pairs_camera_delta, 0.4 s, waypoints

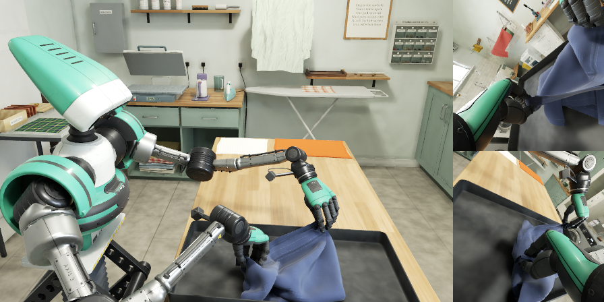R 53 292 1004, 3 91 40, 55 -35 76, 3, tips 16 33 124, 21 50 125, 4 53 127, -13 49 122, -28 49 109. L 280 219 1108, 29 92 25, -22 -19 96, 0, tips 17 -45 122, 21 -58 127, 4 -53 126, -13 -47 122, -28 -49 109. Base. Camera 879, 0 -93 -37

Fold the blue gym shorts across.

R: position x=-2 y=-13 z=-5 rotation rx=+0.0 ry=+1.3 rz=+0.6 grip=-3 thumb thumb_x=+3 thumb_y=+34 thumb_z=-15 index index_x=-2 index_y=-20 index_z=-9 middle middle_x=+1 middle_y=-13 middle_z=-7 ring ring_x=+0 ring_y=-2 ring_z=-1 little little_x=+0 little_y=+1 little_z=+1 | L: position x=+0 y=+0 z=+0 thumb thumb_x=+2 thumb_y=-24 thumb_z=-12 index index_x=-2 index_y=+24 index_z=-10 middle middle_x=+1 middle_y=+9 middle_z=-5 little little_x=+0 little_y=+0 little_z=+0
